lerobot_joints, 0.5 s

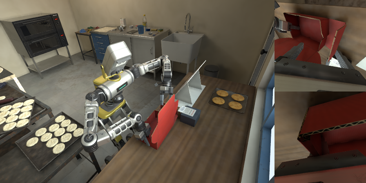R joints 76 48 -86 124 -124 84 -105, 433 -153 23, 40 1 -92, -3 100 0, 9. L joints 102 65 -94 126 -80 57 -123, 401 135 141, 26 -52 -82, 14 86 -50, 108. Torso joints 314. Base. Camera 798 -638 865, -53 62 -57, 79 60 -9
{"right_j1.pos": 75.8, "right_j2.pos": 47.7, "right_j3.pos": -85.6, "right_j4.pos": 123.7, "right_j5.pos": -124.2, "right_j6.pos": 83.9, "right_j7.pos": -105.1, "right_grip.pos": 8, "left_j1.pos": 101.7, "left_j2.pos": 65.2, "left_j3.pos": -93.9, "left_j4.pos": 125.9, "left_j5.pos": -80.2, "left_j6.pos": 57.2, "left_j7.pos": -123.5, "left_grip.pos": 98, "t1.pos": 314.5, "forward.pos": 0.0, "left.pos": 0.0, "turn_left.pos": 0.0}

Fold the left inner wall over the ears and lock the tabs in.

{"right_j1.pos": 75.1, "right_j2.pos": 47.9, "right_j3.pos": -86.3, "right_j4.pos": 124.1, "right_j5.pos": -126.8, "right_j6.pos": 83.2, "right_j7.pos": -104.1, "right_grip.pos": 0, "left_j1.pos": 89.8, "left_j2.pos": 66.4, "left_j3.pos": -97.9, "left_j4.pos": 123.8, "left_j5.pos": -81.6, "left_j6.pos": 43.6, "left_j7.pos": -132.2, "left_grip.pos": 98, "t1.pos": 315.0, "forward.pos": 0.0, "left.pos": 0.0, "turn_left.pos": 0.0}
